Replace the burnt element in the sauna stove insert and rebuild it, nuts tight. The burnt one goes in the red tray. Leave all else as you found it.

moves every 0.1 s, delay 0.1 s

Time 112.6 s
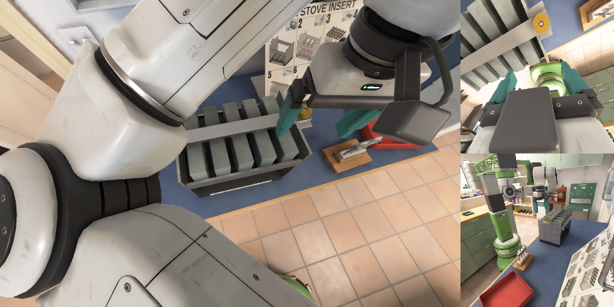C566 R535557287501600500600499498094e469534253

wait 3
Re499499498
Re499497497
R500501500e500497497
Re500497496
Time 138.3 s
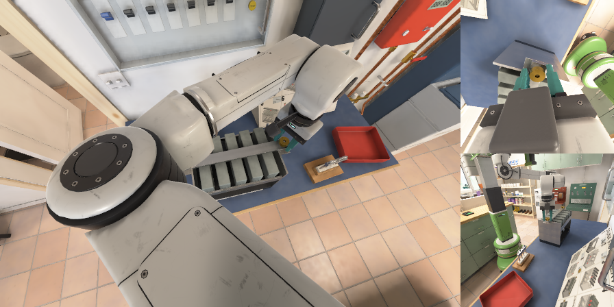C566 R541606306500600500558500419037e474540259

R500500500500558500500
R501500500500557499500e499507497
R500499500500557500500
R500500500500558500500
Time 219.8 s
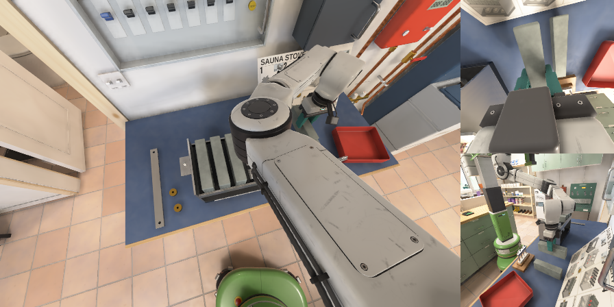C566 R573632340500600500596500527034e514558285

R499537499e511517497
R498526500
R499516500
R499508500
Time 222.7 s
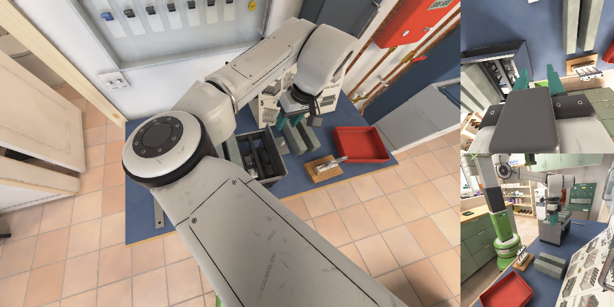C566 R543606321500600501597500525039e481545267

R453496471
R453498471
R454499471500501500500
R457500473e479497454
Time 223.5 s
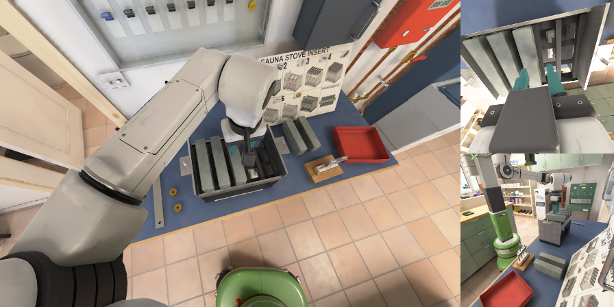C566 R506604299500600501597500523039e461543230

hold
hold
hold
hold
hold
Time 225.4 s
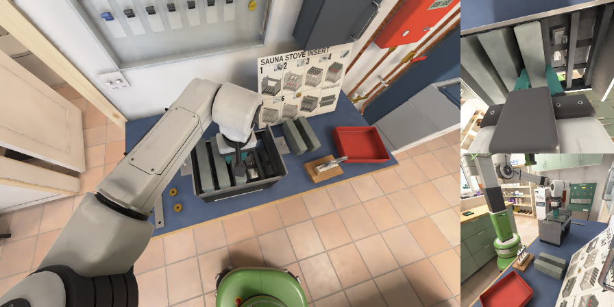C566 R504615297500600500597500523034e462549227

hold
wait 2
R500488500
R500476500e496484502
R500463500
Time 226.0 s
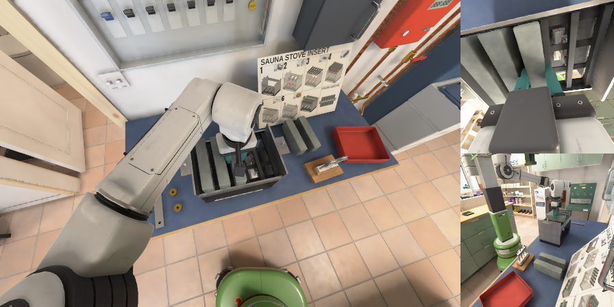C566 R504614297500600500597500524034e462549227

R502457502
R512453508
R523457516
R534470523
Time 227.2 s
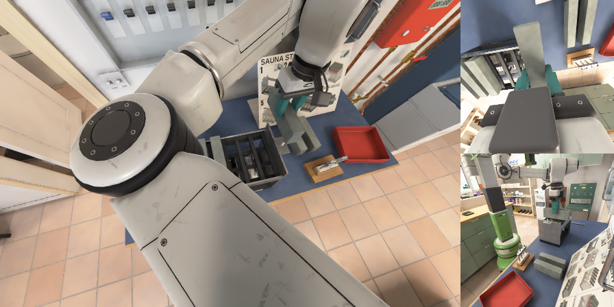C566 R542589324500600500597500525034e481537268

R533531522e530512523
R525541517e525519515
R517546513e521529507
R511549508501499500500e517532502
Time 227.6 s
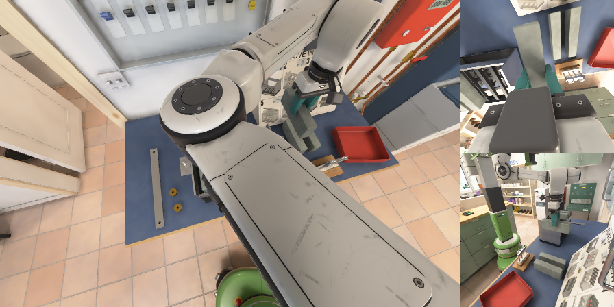C566 R556603334500600499597500526034e495543279

R508551505e514529499
R504552503e513527498
R502552502e512525496
R500551500e512524496
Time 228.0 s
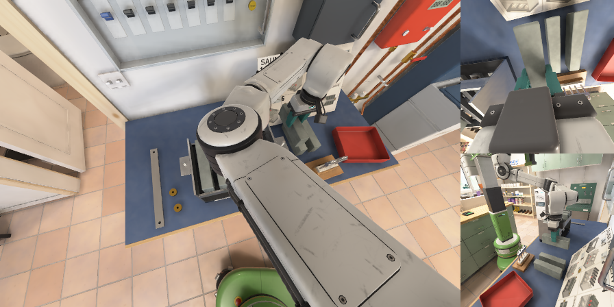C566 R560626337500600500596500527034e502556280

R499547499e512523496
R499538499e510518496
R499527500e508513497
R498516500e505508498
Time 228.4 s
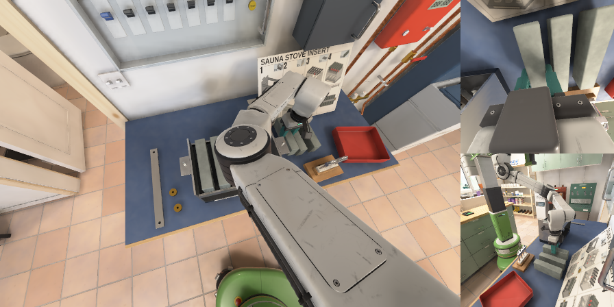C566 R561647337500600500596500527034e508566278

R499510499e503504500
Re501501500
R500498499
hold
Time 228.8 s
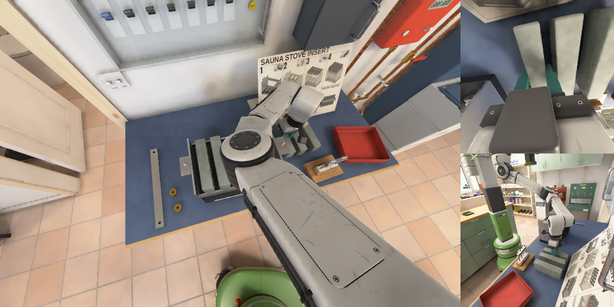C566 R560653337500600500596500526034e509569277

hold
R500500500500500500510
R500500500500500500505
hold
hold
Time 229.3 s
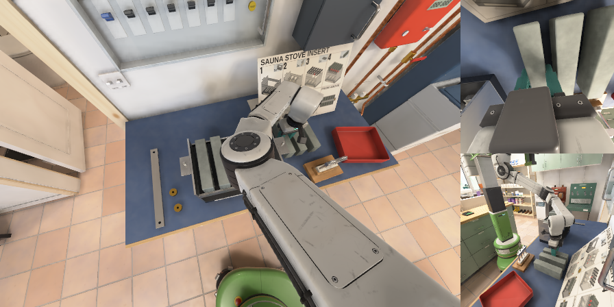C566 R560653337500600500596500526034e509569277

hold
hold
R500500499
hold
R500494499
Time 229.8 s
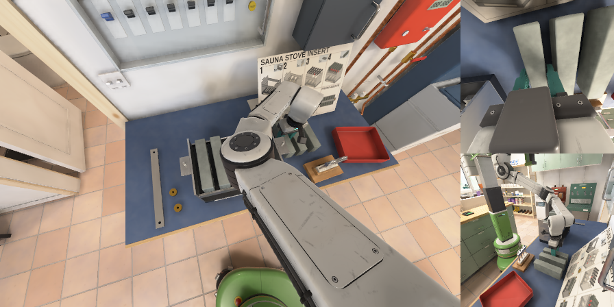C566 R560653337500600500596500527039e509569277

R500483499
R500470500e490485504
R499460500e488479506
R497453498e485477504
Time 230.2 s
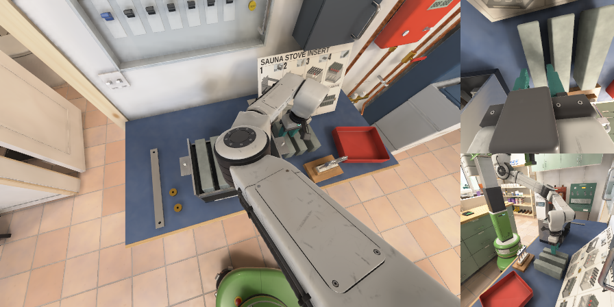C566 R560644337500600501596500526039e507566278

R494448496e483476501
R489446493e480475498
R485446490499501500500e477475495
R477451486e473477490
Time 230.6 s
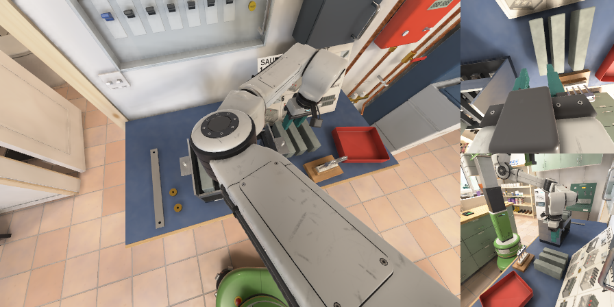C566 R557622334500600501596500526039e499555278

R469458482e469480483
R462469477e465485474
R457480473500501500500e464491467
R453490471e464496461
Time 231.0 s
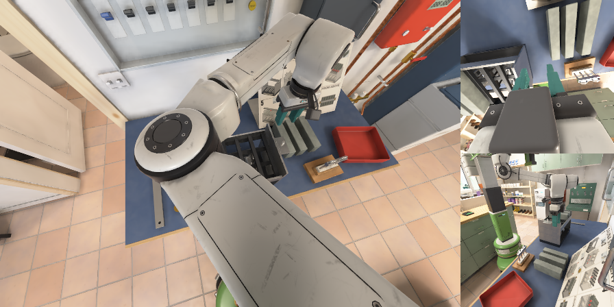C566 R543605326500600500597500525039e486547270

R451497471e466498458
R451499471e469498456
R451499470499501500500e472497454
R451500470
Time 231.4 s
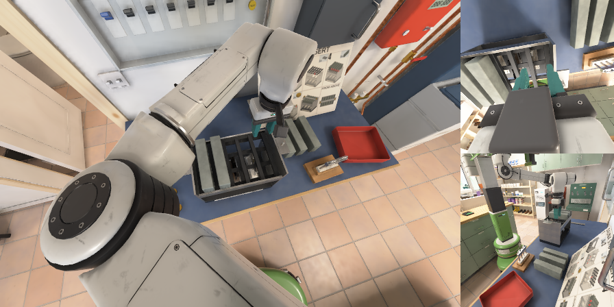C566 R522603313500600501597500524039e471545252

R452501470
R454500471
R456499473e486495456
R463500478e490493465
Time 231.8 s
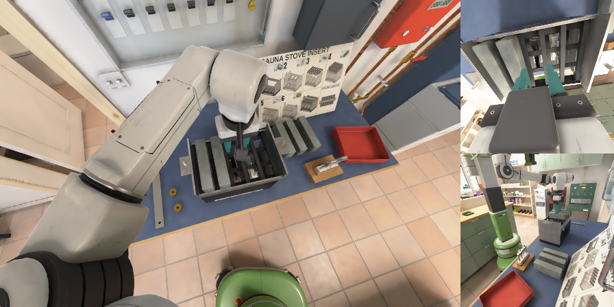C566 R502604300500600501597499524039e462545231

R474500484
R485500490
R493499496
hold
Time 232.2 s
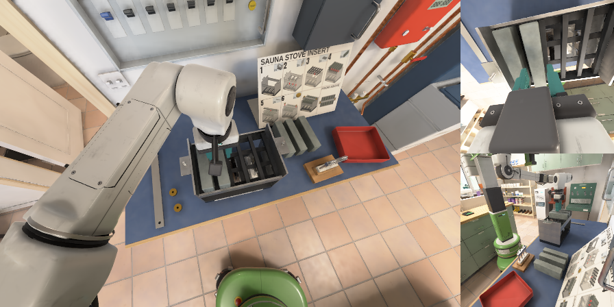C566 R492604294500600500597499524039e459543219

hold
R501500500500501500500
hold
hold
hold
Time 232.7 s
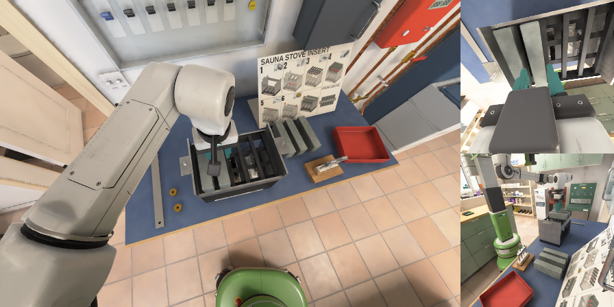C566 R492604294500600500597500523039e459543219

R500510500
R500520500
R500523500
R500520500
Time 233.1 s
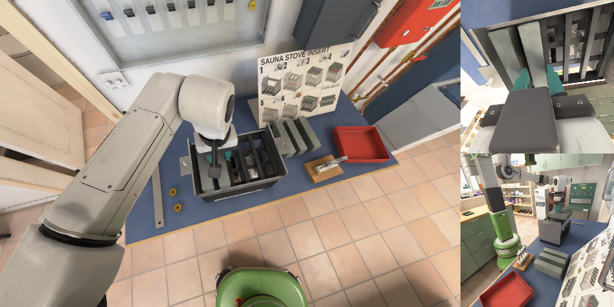C566 R492609294501600500597499523039e459546219

R500514500
R501508500
R500503500
R500501500
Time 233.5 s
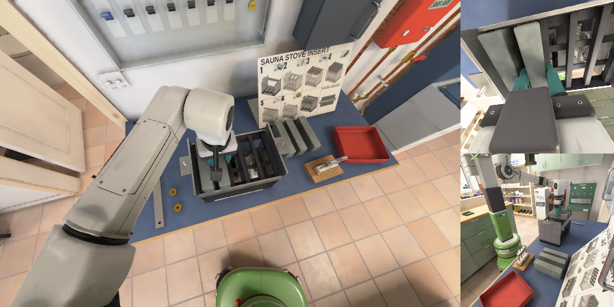C566 R492615294500600500597500523039e460549218

hold
R500500499500500500483
hold
hold
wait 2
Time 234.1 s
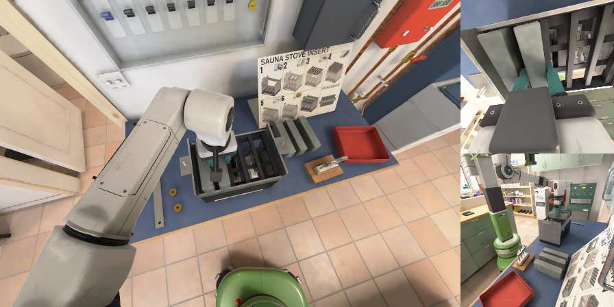C566 R492615294500600500597500523039e460550218

R500499500
hold
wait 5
R500488500
R500476500
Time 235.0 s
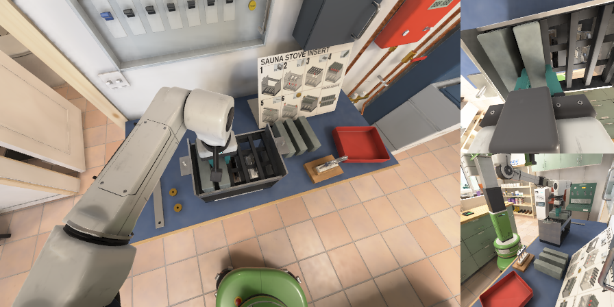C566 R492615294500600500597500523034e460550218

R500463501e495477503
R498455501
R488453503
R476458507500499500500
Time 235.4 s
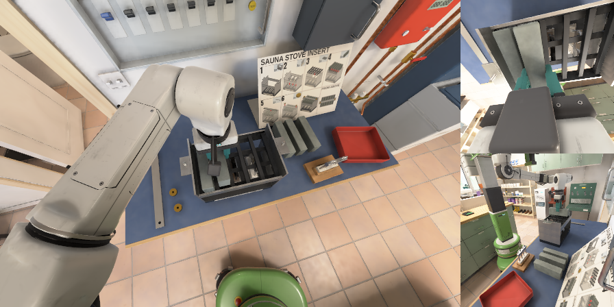C566 R491602294500600500597500523034e459542219

R462470511
R454482513e498486500
R449489515
R448492515500499501500
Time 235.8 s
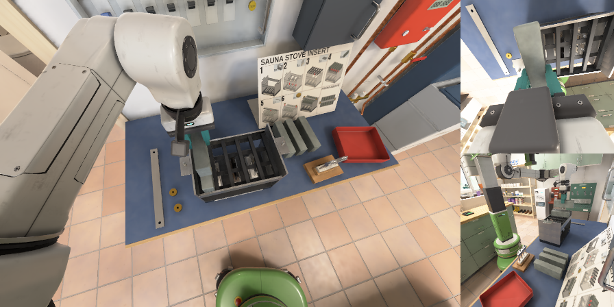C566 R477590298501600500597499524034e457535219

R448496515e502502510
R450502514e503507511
R460519511501499500500e504514511
R471535508e505519510
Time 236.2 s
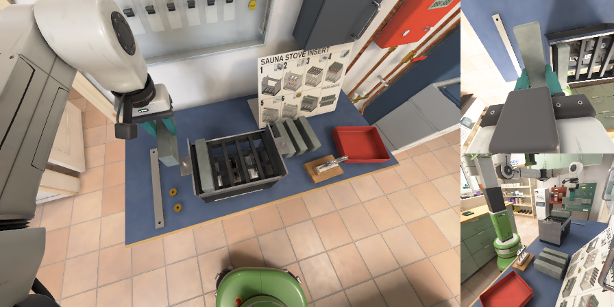C566 R454589305500600500597500524034e458535223

R482546505500499501500e506523507
R489550503e506523507
R494552502e507524507
R496552501500499500500e509526507
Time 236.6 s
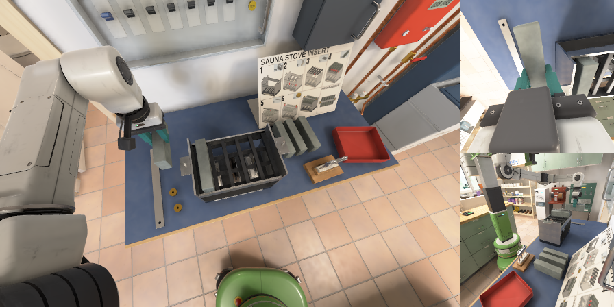C566 R445608307500600500597500526034e460545227

R499552501e510525508
R500552500e510523509
R500550500e512524510
R501547500e512522511
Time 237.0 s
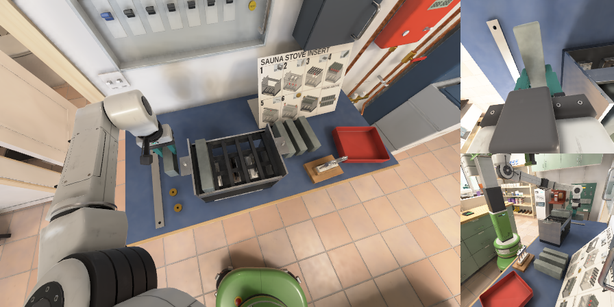C566 R444632308500600500596500527034e465556230

R501538500
R501527500
R501516500
R501508500
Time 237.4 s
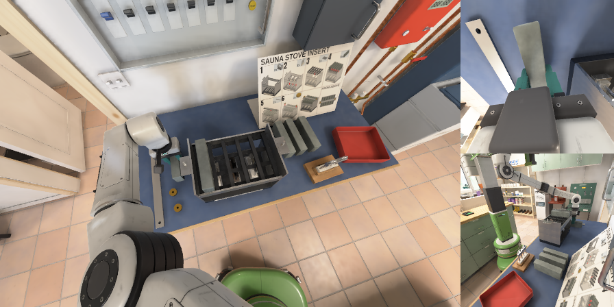C566 R443650308500600500596500527034e470564234

R500502500
hold
hold
hold
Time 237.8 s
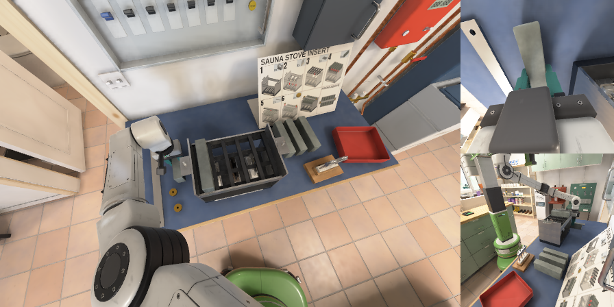C566 R444653308500600500596500527034e471565235

R500499500500500500510
R500499500500500500505
hold
hold
R501499499
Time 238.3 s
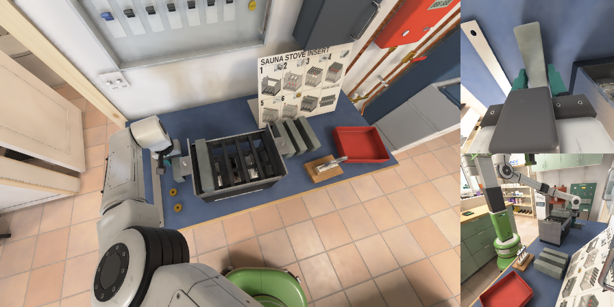C566 R443653308500600500596500527044e471565235

R501490499
R500480499
R500470499
R501463499e488482491
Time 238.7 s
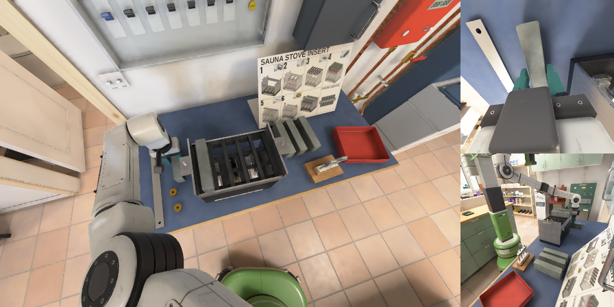C566 R444647308500600500596500527039e469564234

R503456498e487478489
R506451497e487477488
R509450496500501500500e488477487
R512451494e489478487
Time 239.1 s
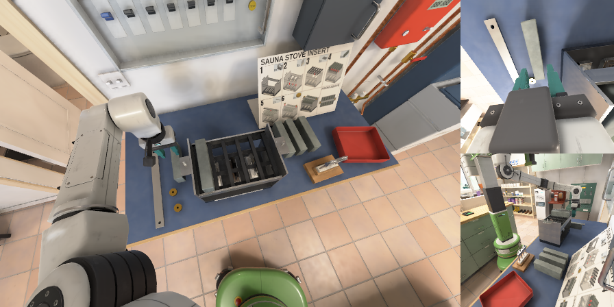C566 R445627307500600500596500526039e464555228

R518453492499501499500e491480486
R523456489499501499500e492481485
R530461486
R535468483
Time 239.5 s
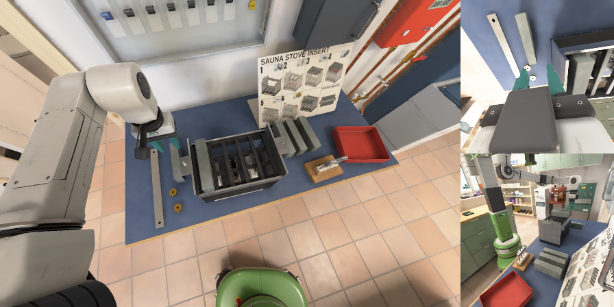C566 R454607303500600500597500525039e460546222

R541477481500501500500
R544486480
R542496481e499502488
R536504484499501499500
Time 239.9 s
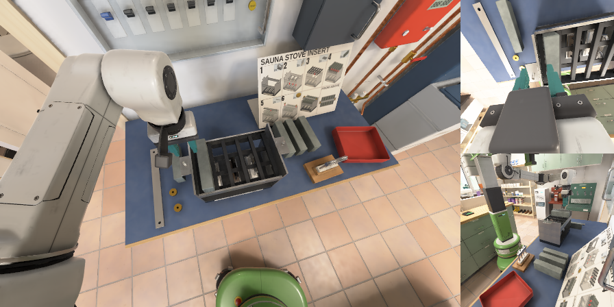C566 R471599295499600501597501524039e458544214

R523511489
R511514495
R504510499500500499500
hold
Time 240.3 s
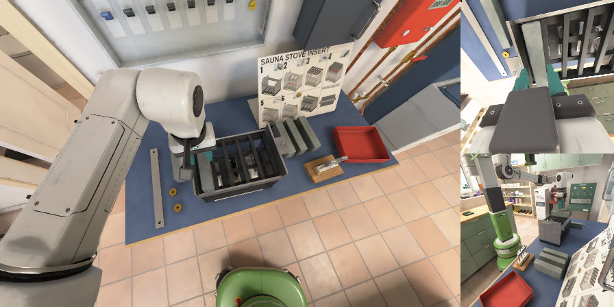C566 R480603291500600500597500523039e459546212

R500500500
hold
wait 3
R500510500
R500520500
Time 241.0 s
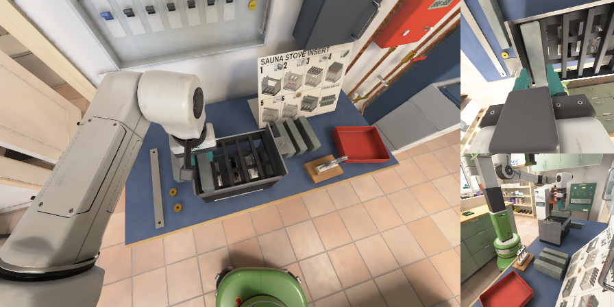C566 R480604291500600500597500523039e459547212

R500523500
R500520499
R500515500
R500509500
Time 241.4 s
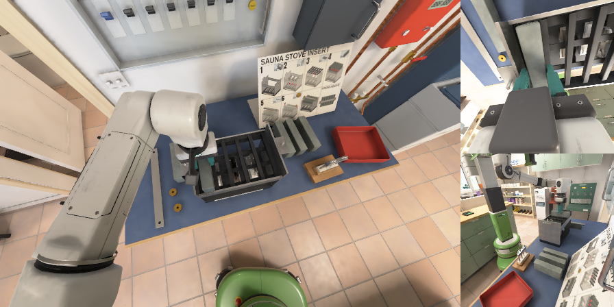C566 R480613291500600500597500523039e460552211

hold
hold
R500499500500500500483
hold
hold
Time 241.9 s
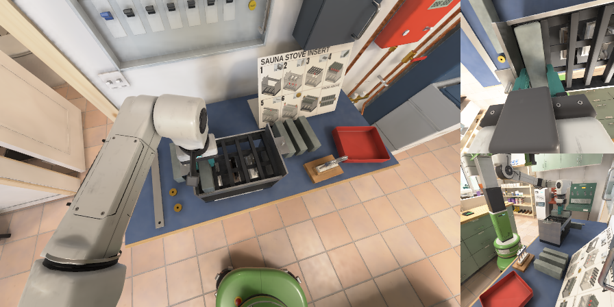C566 R480615291500600500597500523039e461553211

hold
hold
hold
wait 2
R500489499e497490500
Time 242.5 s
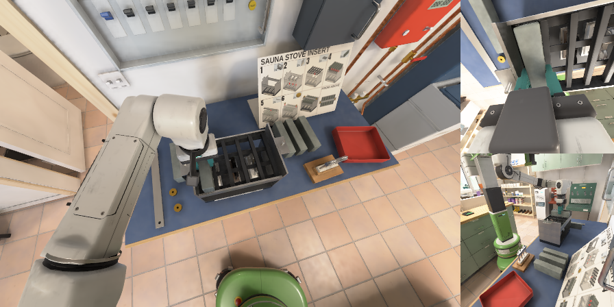C566 R480615292500600500597500523034e461553211

R500476499
R500461500
R499451501
R490449504
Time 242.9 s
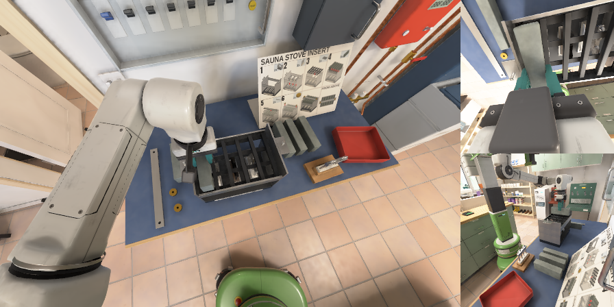C566 R480604291500600500597500523034e459549212

R478454506e495473504
R463470510500499500500e496478502
R452486513e498485506
R447500515e500494509
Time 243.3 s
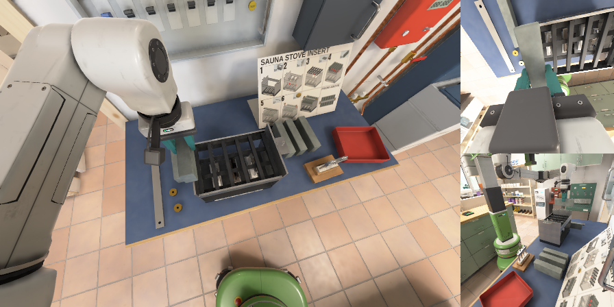C566 R468589294500600499597500524034e457538213

R447507515501499500500e501498512
R450518513e502503515
R455527512500499501500e504509517
R463536510500499501500e506516517
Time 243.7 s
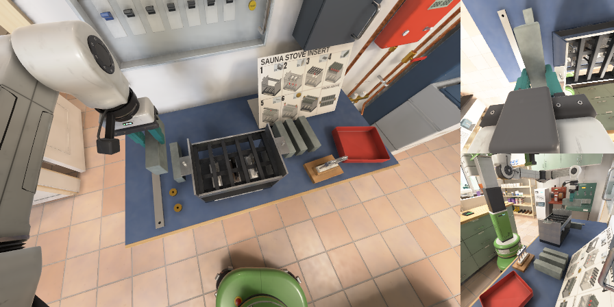C566 R445595300501600500597499525034e458538218

R470543508e507519516
R478549506500499501500e508520516
R484551505e509521517
R490552503e511525514
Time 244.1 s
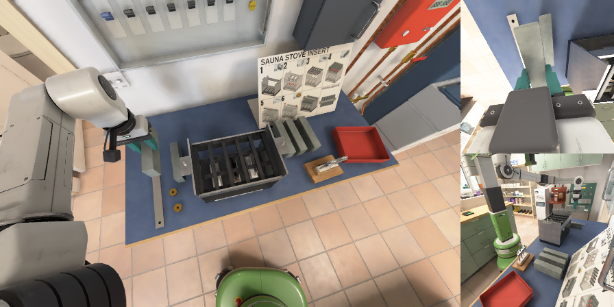C566 R433615304500600500597500526034e461546226

R495553501500499500500e512526514
R498553500e513524515
R500550501e514522516
R501541500e513518514
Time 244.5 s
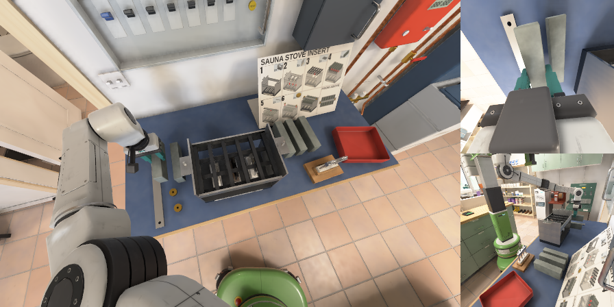C566 R431639304501600500596500527034e466557233

R501530500e511513512
R500518500e507508508
R500510500e504504505
Re501501502
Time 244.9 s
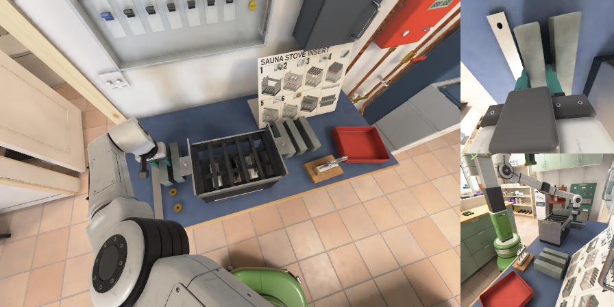C566 R431652304500600500596500527034e471563238

hold
R501498500
hold
R500497500
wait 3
R500499500500500500510
R500499500500500500505
hold
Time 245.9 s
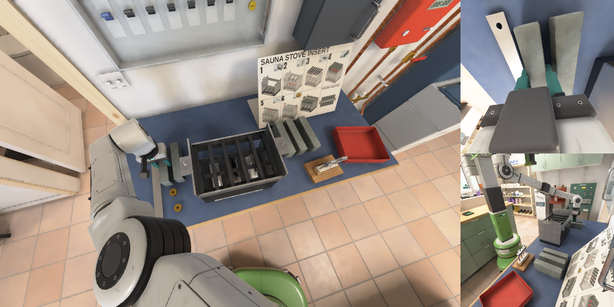C566 R431653304500600500596500527034e471564239

hold
hold
R501493499
R501482499
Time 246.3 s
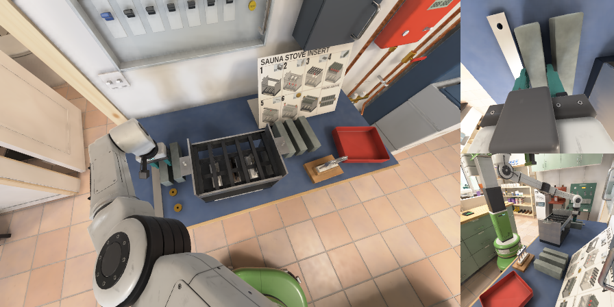C566 R431652304500600500596500527039e471563239

R501471499
R502463499500500500507
R504455500
R509451499500501500511e486478483
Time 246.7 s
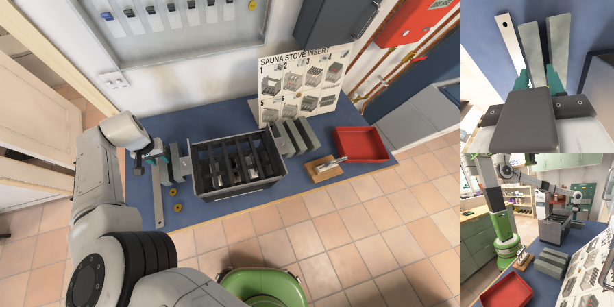C566 R432641304500600500596500527039e467559233

R515450498e487477482
R521451497500501499509e489480482
R528456497e491483484
R535461496499500499504e493485486
